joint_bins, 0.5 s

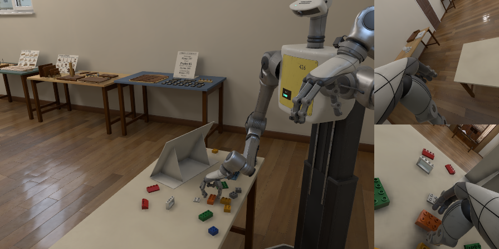R joints -3 24 -54 97 -26 -80 100, 406 -199 35, 0 0 -100, 78 -63 0, 48, tips 13 19 134, 26 83 136, 7 83 136, -11 44 71. L joints -3 83 48 139 93 -99 44, 402 451 666, 0 0 -100, -100 0 0, 104, tips 9 10 133, 25 -112 135, 6 -113 135, -11 -113 131. Torso joints 904. Base. Camera 940 1059 917, -29 -89 -34, -95 32 -2

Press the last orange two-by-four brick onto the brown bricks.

129 126 127 121 127 132 130 117 128 128 128 128 128 128 128 128 128 128 128 128 128 128 128 128 128 128 128 255 128 128 128 128 128 128 128 128 128 128 128 128 128 128 128 128
